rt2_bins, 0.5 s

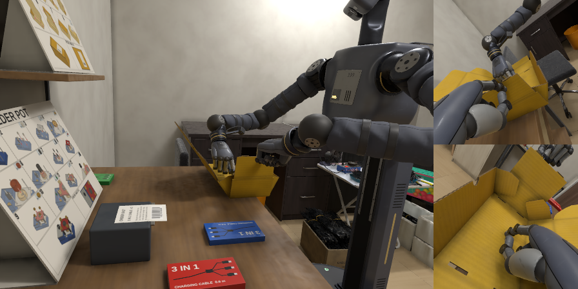R 489 -96 784, 0 9 -100, -4 99 9, 0, tips 33 78 94, 29 110 121, 5 40 64, -10 37 59, -22 38 55. L 435 166 890, 6 -32 -95, -20 92 -32, 0, tips 32 -78 95, 29 -110 121, 5 -40 64, -10 -37 59, -22 -38 55. Base. Camera 758 859 1133, -23 -95 -22, -97 22 5

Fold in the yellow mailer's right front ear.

0 128 128 128 128 128 128 254 128 128 128 128 128 128 128 128 128 128 128 128 128 128 128 141 99 144 166 134 112 255 128 128 128 128 129 128 128 128 128 128 128 128 128 128 128 128 128 128
